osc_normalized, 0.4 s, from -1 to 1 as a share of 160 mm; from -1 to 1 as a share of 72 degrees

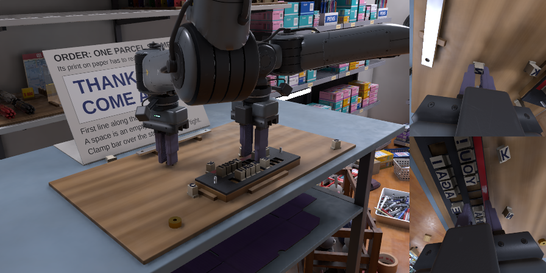R 249 -45 849, 0 0 -100, 100 -2 0, 28. L 401 80 832, 0 0 -100, -98 -20 0, 15. Base. Camera -245 574 1177, 68 -65 -34, -70 -72 -3

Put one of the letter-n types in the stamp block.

[0.168, -0.152, 0.148, 0.000, 0.000, 0.000, 0.40, -0.037, -0.004, 0.229, 0.003, -0.002, -0.007, 1.00, 0.000, 0.000, 0.000]
